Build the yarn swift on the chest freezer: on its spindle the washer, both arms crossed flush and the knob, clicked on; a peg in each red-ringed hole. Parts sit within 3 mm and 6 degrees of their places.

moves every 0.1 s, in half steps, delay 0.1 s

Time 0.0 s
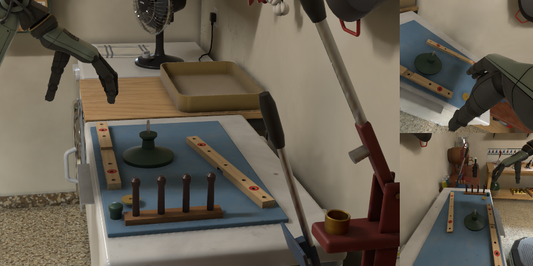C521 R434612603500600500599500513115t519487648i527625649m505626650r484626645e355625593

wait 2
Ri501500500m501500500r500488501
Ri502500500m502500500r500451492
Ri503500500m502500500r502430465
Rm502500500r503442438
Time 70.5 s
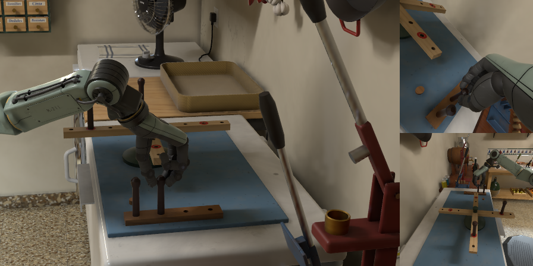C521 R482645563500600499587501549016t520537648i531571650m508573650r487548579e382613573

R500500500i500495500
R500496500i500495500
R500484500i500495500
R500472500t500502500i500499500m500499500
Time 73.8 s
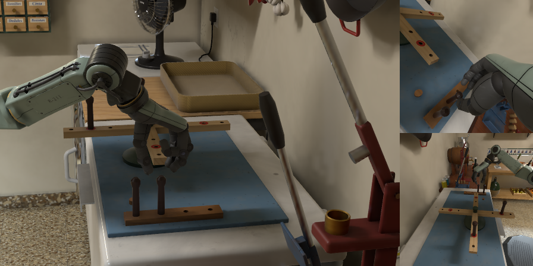C521 R482638562500600500587500550033t520530648i531582650m508582650r487548580e384612572

R500528500500500500500t500501500m500499500
R500524500t500505499i500497499m500498499r500500498
R500518500t500501500i500498500m500498500r500501500
R500510500t500503500i500495500m500496500r500500501
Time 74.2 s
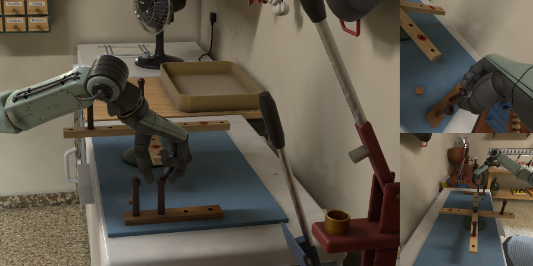C521 R482644562500600500587501550024t520535648i531577650m508578649r487548579e382613573

R500504500r500500501
Rt500503501i500495500m500496501
Ri500495500m500496500
Rt499503500i500495500m500495500
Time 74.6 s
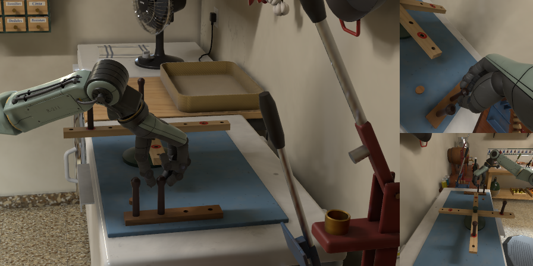C521 R482645562500600500587500550017t520537649i531572650m508574650r487548580e382613573

Rt499505500i500495500m500495500
Rt500503500i500499500m500499500
Rt501507498i499498499m500498499r500500498
Rt501512496i499496498m500496497r500500496
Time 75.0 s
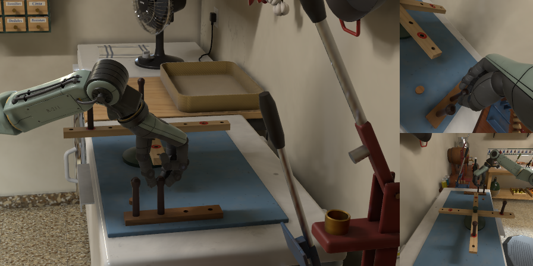C521 R482645562500600500587500550014t519537650i531569650m508572651r487548580e382613573

Rt501514496i499494498m500494497
R500496500t501512496i499494498r500500496
R498484501t501513496i498493497m499493497r500500497
R500472500r500500497
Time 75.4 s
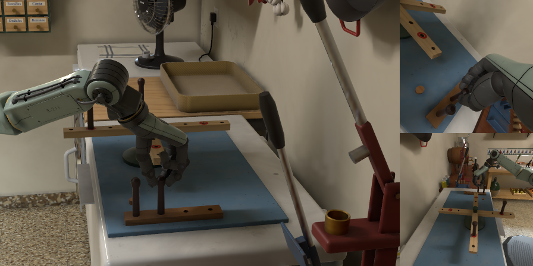C521 R482645562500600500587500550012t520540649i531569650m508572650r487548576e382613573

R500468500i499493498r500500497
R500470500
R500480500t501508498i499495499m500495498r500501497
Rr500501497
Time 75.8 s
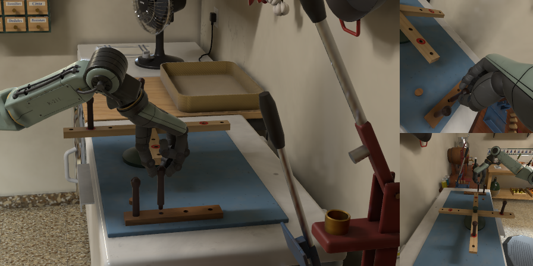C521 R482638562500600499587500550011t520540648i531568650m507572650r487549572e384612572

hold
Rr500501498
R502500504
R504496516
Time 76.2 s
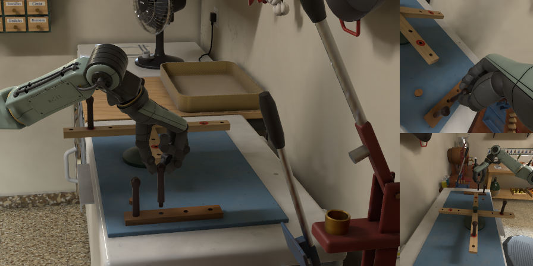C521 R482638563500600500587500549012t520539648i531568650m508572650r487550568e384612572

R507492534r499502499
R514486561
R522482584
R526478595
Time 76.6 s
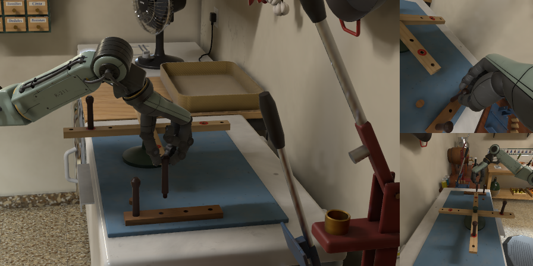C521 R485635575500600499587501549012t520539648i531568650m508572650r486552567e386611577

R525478598
R524478596
R524478596
R524478596
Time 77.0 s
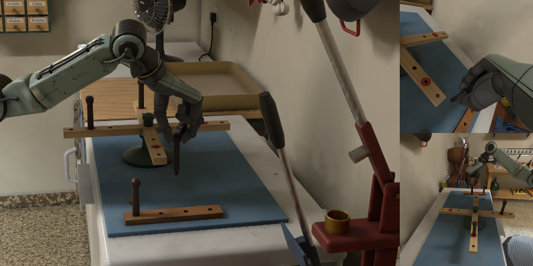C521 R491630597499600499587501549012t520539648i531568650m508572650r486552567e390610585

R524478596
R524478596
R525478598
R524478596
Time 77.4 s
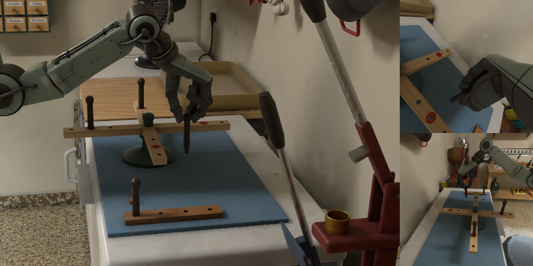C521 R496625619499600499587501549012t520539648i531568650m508572650r486552567e396606594

R524478596t501510498i499495498m500494498
R524478596t501511497i499494498
R524476596t501512497
R523478594t501513496m500493497
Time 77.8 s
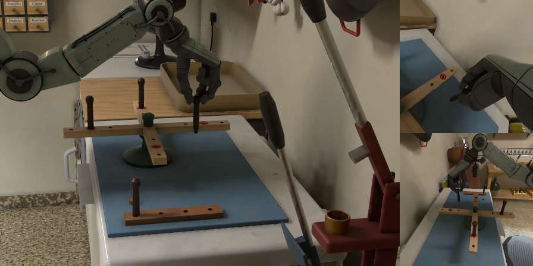C521 R502620640499600499587501549011t520539649i531568650m508571650r486552567e403600604

R523480588
R517484567
R511488543t501512497
R506494519
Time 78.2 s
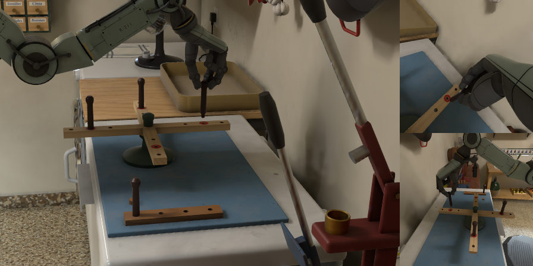C521 R505617656499600499587501549011t520540649i531568650m508572650r486552567e407594612

hold
R499500498502500499500
hold
R498502501
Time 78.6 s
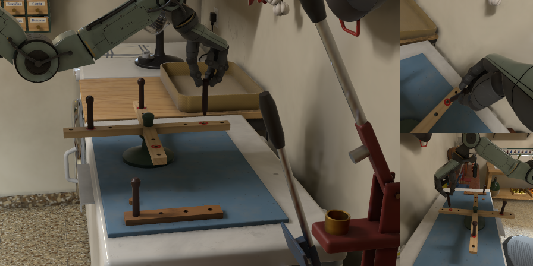C521 R506617656500600500587500549011t520540649i531568650m508571650r486552567e407594613

R498506501
R498512501
R498518501
R498520501
